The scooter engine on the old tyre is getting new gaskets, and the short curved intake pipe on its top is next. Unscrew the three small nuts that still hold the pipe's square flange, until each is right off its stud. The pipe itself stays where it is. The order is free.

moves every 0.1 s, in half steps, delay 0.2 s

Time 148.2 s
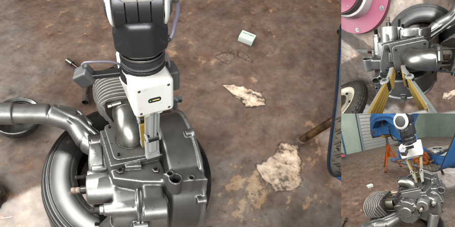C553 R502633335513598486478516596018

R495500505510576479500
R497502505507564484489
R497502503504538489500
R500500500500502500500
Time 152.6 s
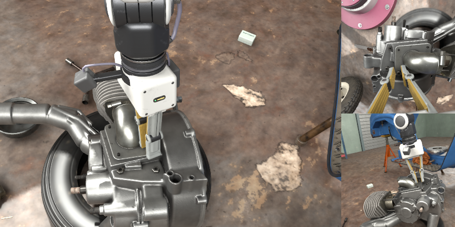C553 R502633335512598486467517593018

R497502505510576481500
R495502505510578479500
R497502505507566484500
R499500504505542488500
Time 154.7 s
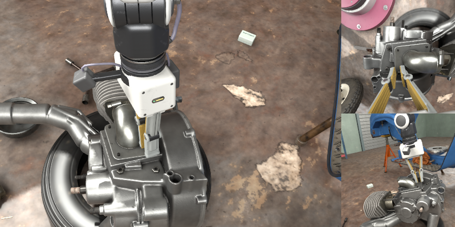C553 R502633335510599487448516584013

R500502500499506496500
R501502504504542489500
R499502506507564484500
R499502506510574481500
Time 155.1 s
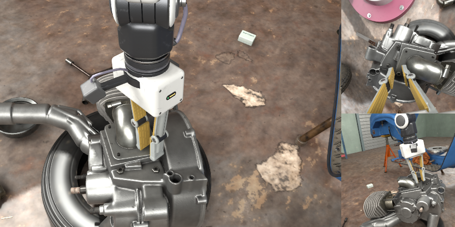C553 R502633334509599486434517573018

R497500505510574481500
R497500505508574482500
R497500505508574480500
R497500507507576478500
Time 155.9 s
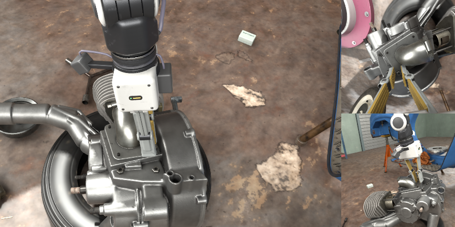C553 R501633336518597483513515598018

R499500496498470509500
R499500494494440518500
R500500492493424522500
R500500492491422523500
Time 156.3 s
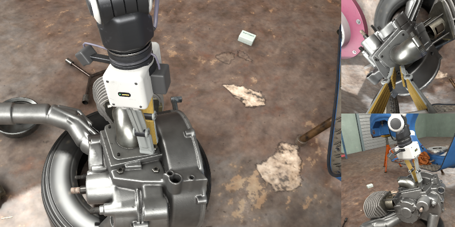C553 R501633336519597483518513597013

R501500494490426521500
R503500493490428519500
R503500493490426519500
R503500493490424519500
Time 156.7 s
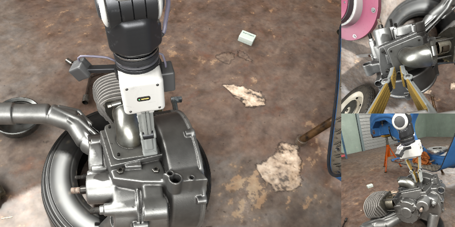C553 R502633335513598486474517595013

R503500495490426517510
R503502495492448510505
R501502498495476503500
R500504500499514496500
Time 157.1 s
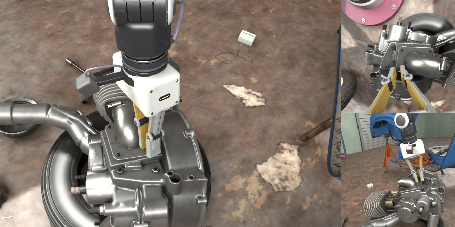C553 R502632334509599486437516576013

R499504502504546489500
R499502506507568484500
R500500508510576481500
R499500506510576479500
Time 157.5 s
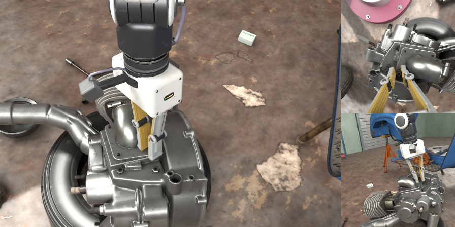C553 R502633334510598486443517580018

R497500507510572479500
R497500505508572480500
R497500505508576480500
R497502507507580478500
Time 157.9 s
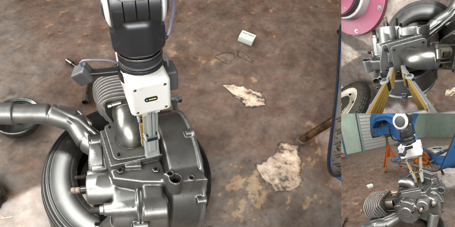C553 R502633335515598486482517597018

R496502507506566480489
hold
R498500500500502500500
R501500496498464511500
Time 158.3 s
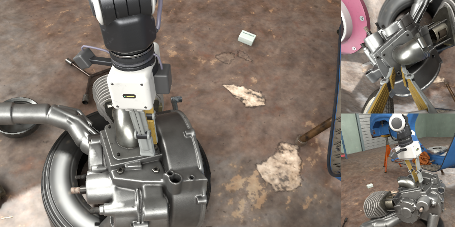C553 R501633336519596482524513596018

R501500494496436519500
R500500492493424522500
R503500493490424521500
R503500493490426521500
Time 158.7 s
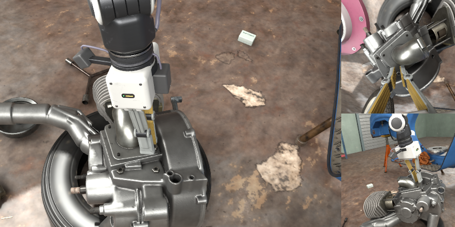C553 R501633336518597484511514598013

R503500493490428519500
R503500493490426519500
R505500495490424517500
R505500495490428517510
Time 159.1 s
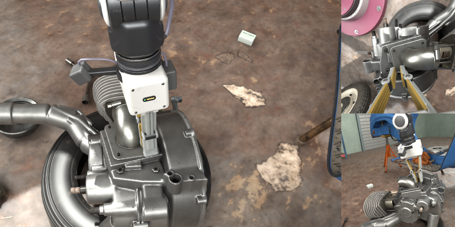C553 R501633335512598486468517593013

R503502497493450512505
R502502500495480505500
R500502502501518494500
R499500504505548486500
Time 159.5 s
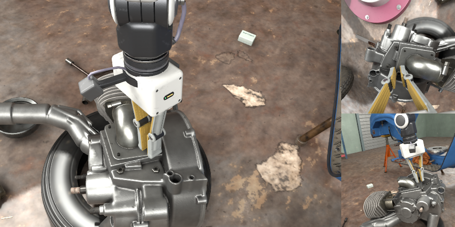C553 R502632334508599486432516572023

R499500504508566484500
R499500506510572481500
R499502506510574481500
R497502505508572480500
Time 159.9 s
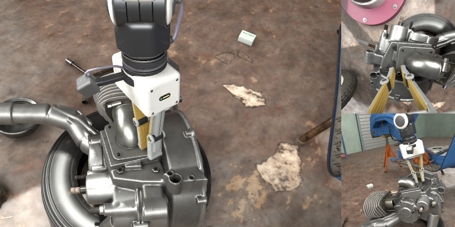C553 R502633335511598486452518586018

R497502505508574480500
R497500505508576480500
R497500507509580477500
R497500507508568480500
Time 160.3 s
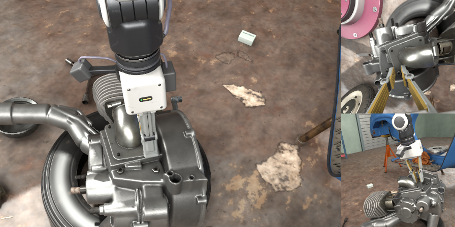C553 R502633335516598485492517598018

R497500505505544486500
R499500502
hold
hold
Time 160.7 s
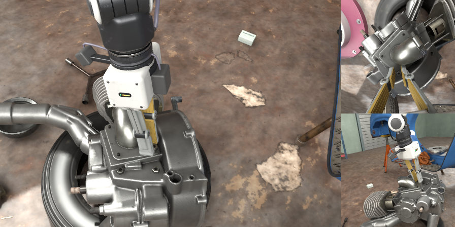C553 R501633336520596482528512595018

hold
R500500500498496500489
R500500500499490502500
R500500498496468509500
R501500494495446515500
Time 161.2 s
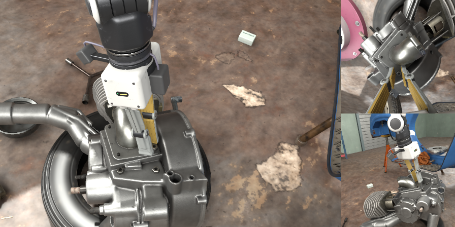C553 R501633336520596482527512595018

R502500491493428522500
R502500491493424522500
R503500493490424521500
R503500493490426519500
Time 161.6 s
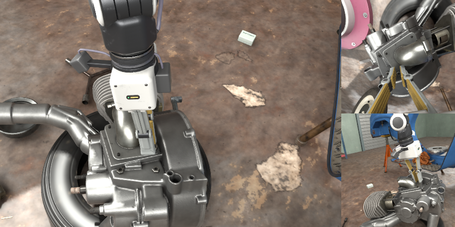C553 R501633336516598485493516598013

R503500493490428519500
R505500495490428519500
R505500495490426517500
R503502497491438512510
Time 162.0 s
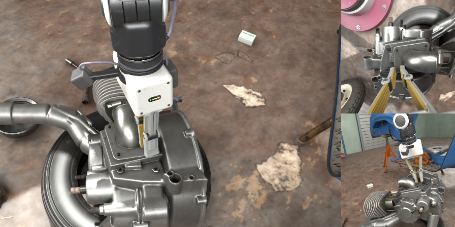C553 R502632335510599487453517587013

R503502497494464508505
R502502500498500499500
R500504502502536491500
R499502506507562484500
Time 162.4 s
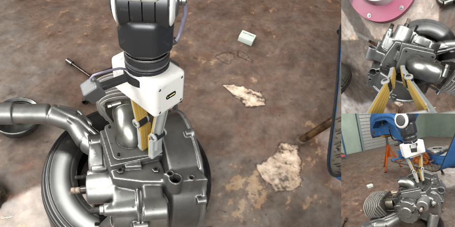C553 R502632334508599485432516571023

R497502507510574481500
R497500507510574481500
R497500507508572482500
R499500504508570482500
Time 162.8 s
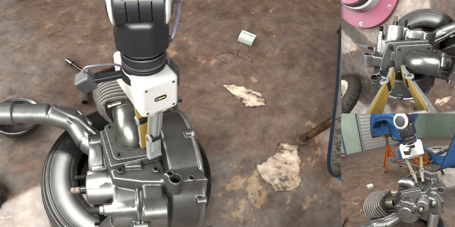C553 R502633335512598486463518591018

R497500507508572480500
R497502505507576478500
R496502507507576478489
R497502505504554483500
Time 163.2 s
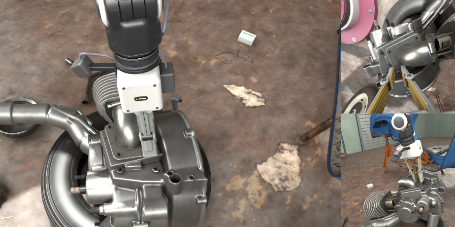C553 R501633336517597484503515599018

R499500502503524493500
R500500498499480504500
R501500496495448515500
R500500492492428520500
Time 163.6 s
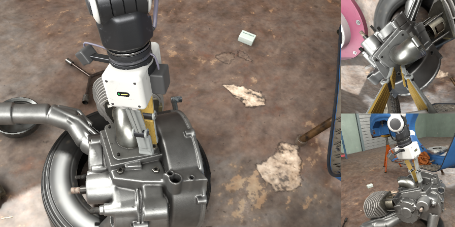C553 R501633336519597482524513596013

R503500493493424522500
R503500493492426520500
R503500493492428520500
R503500493490428519500
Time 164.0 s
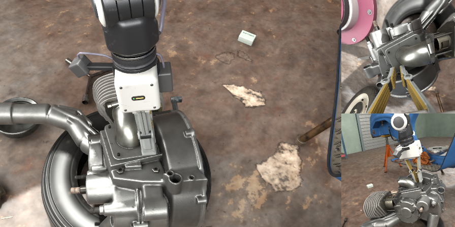C553 R501633335515598486483516597013

R503500495490426519500
R505500495488424517500
R503500497491436514510
R503502497494462508505
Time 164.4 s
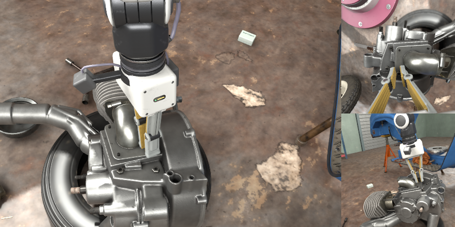C553 R502632334510599486444517581013

R500502500498500499500
R500502502502536491500
R499502506507562484500
R499502506510574481500
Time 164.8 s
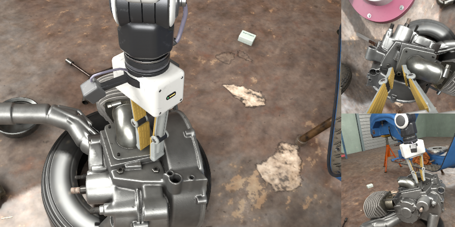C553 R502633334509598485436517575023

R497502507510574479500
R497500505508572482500
R497500505508572482500
R497500507508574480500
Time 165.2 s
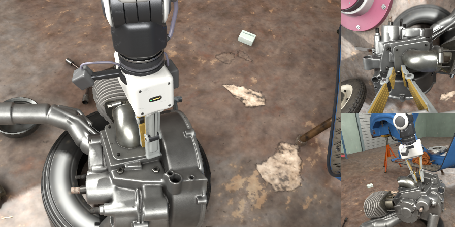C553 R502633335514598486473518595018

R497502507509578477500
R497500507507574478489
R497500505505552485500
R499500502503520493500
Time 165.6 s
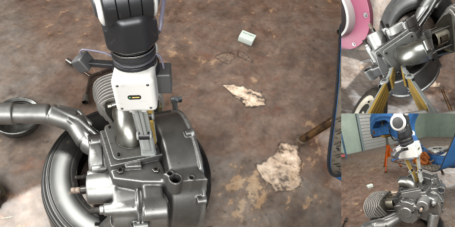C553 R501633336518597483516514598018

R500500498497478507500
R501500494495446515500
R500500492493428522500
R500500492493424522500
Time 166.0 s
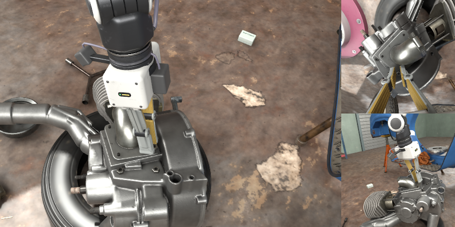C553 R501633336518597483515514598013

R503500493490426521500
R503500493490426519500
R503500493490428519500
R503500495490426519500
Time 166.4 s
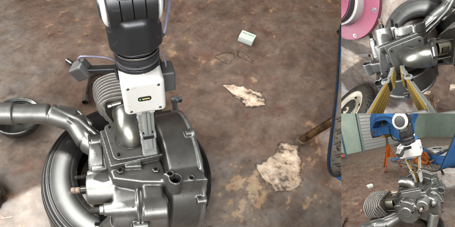C553 R501632335513598486472517595013

R505500495490426517500
R503500495491438512510
R501502498494464508505
R500502500498500499500
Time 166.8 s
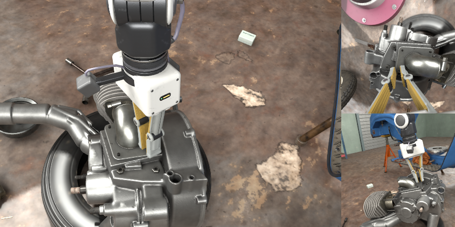C553 R502632334509599486436516575013

R499504502502536491500
R499502506507562484500
R499502506510574481500
R499500506510576481500
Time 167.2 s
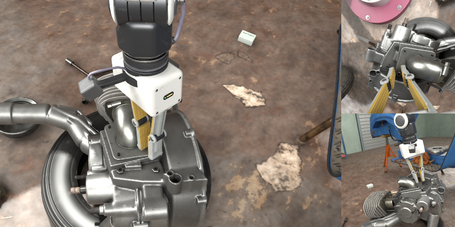C553 R502633334510598485444518581018

R499500506510572481500
R497500505508572480500
R497502505508574480500
R497502505507578478500
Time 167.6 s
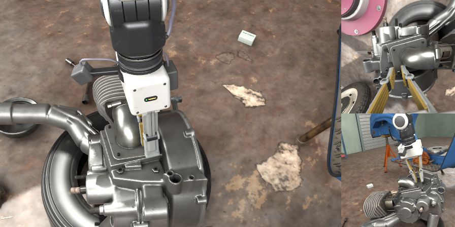C553 R502633335514598486478517596018

R497502507507576478500
R497500507504554483500
hold
R498500500501510498500
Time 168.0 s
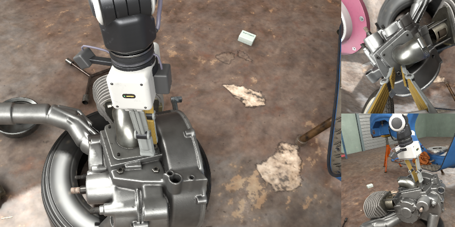C553 R501633336519597483521513597018

hold
hold
R500500500500500500489
R500500500500496500500
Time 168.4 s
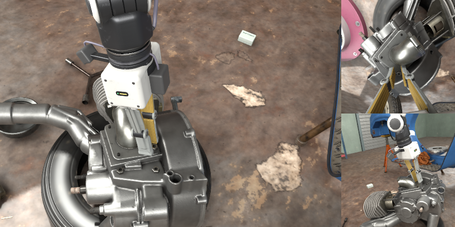C553 R501633336520596482529512595018

R500500500499490502500
R501500496498468509500
R501500494493444516500
R502500491493428522500
R502500491491422523500
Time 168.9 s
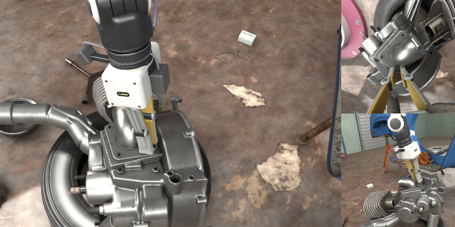C553 R501633336519597483520513597013

R503500493490424521500
R503500493490426519500
R505500495490428519500
R505500495490426519500
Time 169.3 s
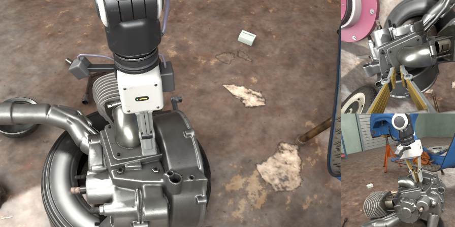C553 R501633335514598486477517596013

R505500495490426517500
R503500497491438512510
R504500499494464508505
R502502501498500499500
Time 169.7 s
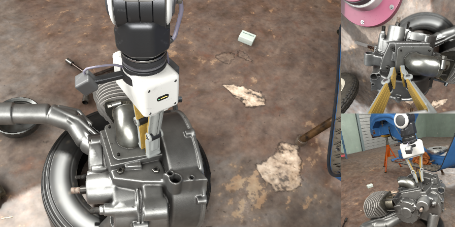C553 R502632334509599486439516578013

R501502504504536491500
R499502504507562484500
R499502504510572481500
R497502507510574479500
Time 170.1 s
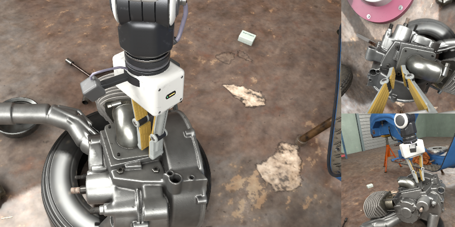C553 R502632334509599485440517578018

R497502505508574480500
R497502505508574480500
R497500505508576480500
R497500507509578477500
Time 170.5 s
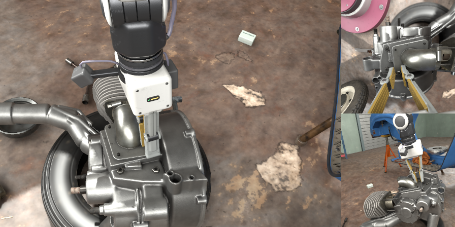C553 R502633335514598485478517596018

R496500507507574478489
R497502505505550485500
R499502502503518495500
R500500498497476507500
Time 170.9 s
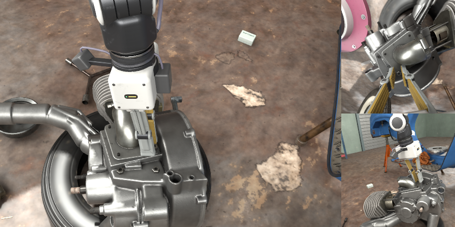C553 R501633336519597483521513597018

R501500494496444517500
R500500492493426522500
R502500491493422522500
R503500493490426521500
